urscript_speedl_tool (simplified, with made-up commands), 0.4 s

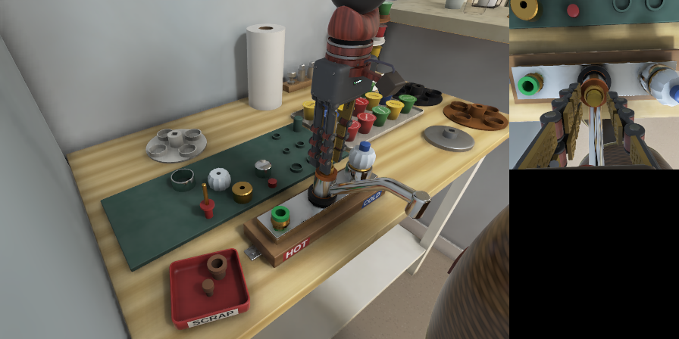R 134 316 438, 0 100 0, 81 0 59, 32. Camera 471, -1 62 78, 100 2 0

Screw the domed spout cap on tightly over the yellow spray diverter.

speedl(in_tool([0.079, -0.008, -0.042, 0.00, 0.00, -1.29]), a=5)
rq_move(147)
